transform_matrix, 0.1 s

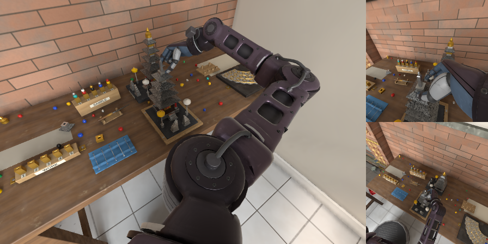R 269 -568 1019, 45 51 -73, 76 -64 3, 21, tips 13 16 104, 13 63 105, 6 37 62, -8 35 54, -18 33 49. Base. Head -75 49. Camera 69 -79 1330, 17 -63 -75, -97 -26 0
matrix: 0.458 0.765 0.453 0.269 0.573 -0.644 0.507 -0.568 0.680 0.027 -0.733 1.019; gripper: 0.021; thumb: 0.013 0.016 0.104; index: 0.013 0.063 0.105; middle: 0.006 0.037 0.062; ring: -0.008 0.035 0.054; little: -0.018 0.033 0.049
base: 0.000 0.000 0.000
head: -1.311 0.852

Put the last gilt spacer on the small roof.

matrix: 0.434 0.790 0.433 0.253 0.610 -0.611 0.505 -0.576 0.663 0.044 -0.747 1.044; gripper: 0.025; thumb: 0.013 0.013 0.104; index: 0.013 0.066 0.105; middle: 0.006 0.037 0.061; ring: -0.009 0.035 0.054
